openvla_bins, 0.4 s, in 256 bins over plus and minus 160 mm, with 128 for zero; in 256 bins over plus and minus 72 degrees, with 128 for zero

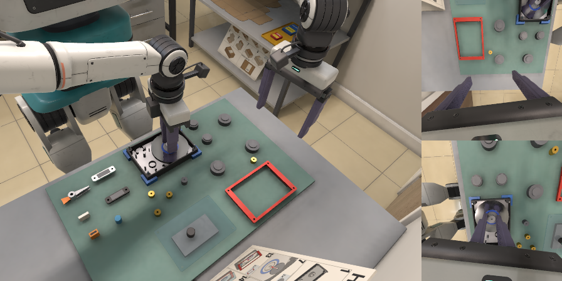R -103 6 746, -9 62 78, 45 72 -53, 24. L 168 -56 700, -9 62 78, -71 -59 39, 112. Base. Camera 634, 9 -62 -78

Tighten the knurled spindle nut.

128 128 128 128 128 128 0 128 128 128 128 128 128 222 128 128 128
